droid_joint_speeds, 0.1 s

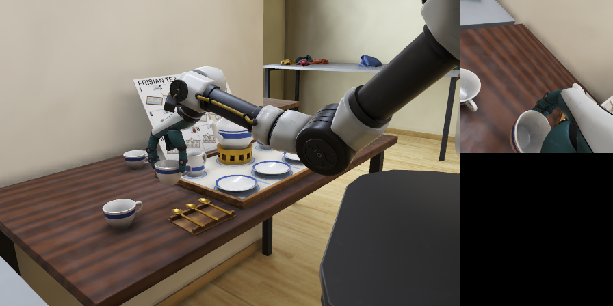R joints 37 24 73 20 -71 0, 605 -419 101, 1 0 -100, 99 -12 1, 61, tips 16 9 125, 24 85 125, 6 85 125, -10 42 56, -22 42 51. Torso joints 330. Base. Camera 126 321 396, 38 -88 -30, -92 -39 -2

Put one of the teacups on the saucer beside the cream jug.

[-0.06, 0.01, 0.13, 0.00, -0.05, 0.05, 0.52, 0.000, 0.000, 0.000, 0.000, 0.000, 0.000, 0.000, 0.000, 0.000, 0.000, 0.000, 0.000, 0.000, 0.000, 0.000, 0.000, 0.004, -0.002, 0.00]
